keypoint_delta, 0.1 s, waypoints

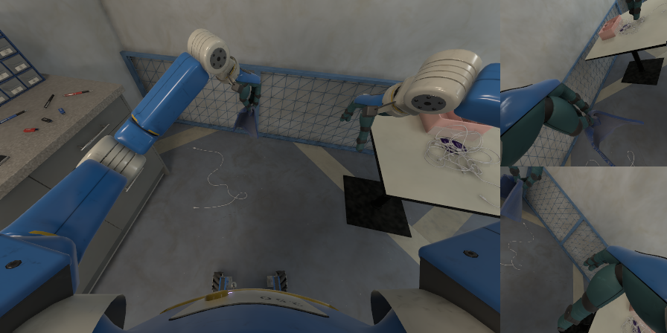R 280 350 382, 0 100 0, -1 0 100, 96, tips 15 -12 123, 21 106 124, 4 106 125. L 0 364 515, 3 100 3, -69 5 -72, 0, tips 17 -42 122, 22 -56 126, 3 -51 123. Base. Camera 1472, 0 80 60, 100 0 0

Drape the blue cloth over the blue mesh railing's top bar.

R500501501 L500501501501499500500499500t503470484i497526487m502507495 B544493494
